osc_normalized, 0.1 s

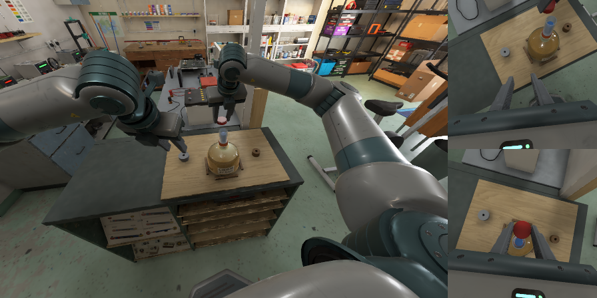R 637 -229 1148, 42 -4 -91, -10 -99 0, 44. L 502 -21 1172, 37 -23 -90, -52 -86 0, 43. Camera 133 -32 1491, 67 -27 -69, -38 -93 0

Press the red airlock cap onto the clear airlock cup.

[-0.063, 0.012, -0.006, 0.000, 0.000, 0.000, 0.47, 0.000, 0.000, 0.000, 0.000, 0.000, 0.000, 0.33]
